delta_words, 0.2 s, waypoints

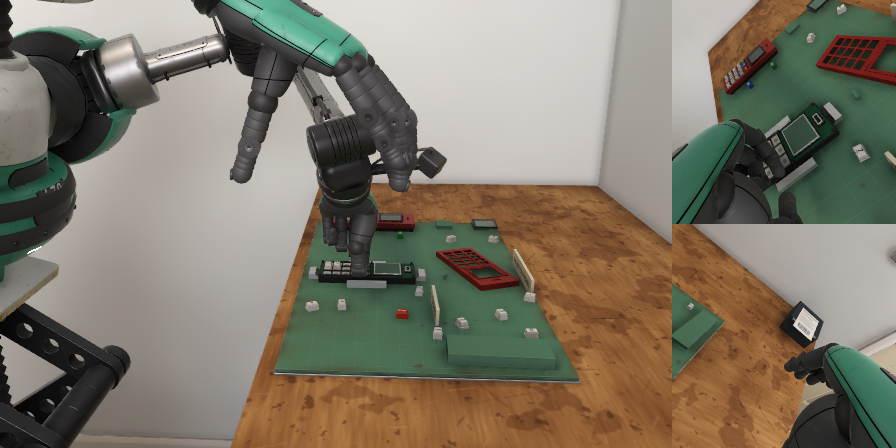R -13 111 479, 0 100 0, 100 0 -7, 96, tips 15 -12 123, 21 106 124, 4 106 125, -13 107 122, -28 104 102. L 33 331 812, 0 100 -3, -12 -3 -99, 7, tips 18 -31 106, 18 -63 108, 6 -43 74, -10 -40 66, -21 -39 59. Base. Camera 365, 0 31 95, 100 0 0

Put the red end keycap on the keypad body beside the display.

R up 1 tipaway 0 L right 24 near 42 tipaway 1 cw 2 open 1t500500500i500500500m499500500r500500500l500500500 B500500500
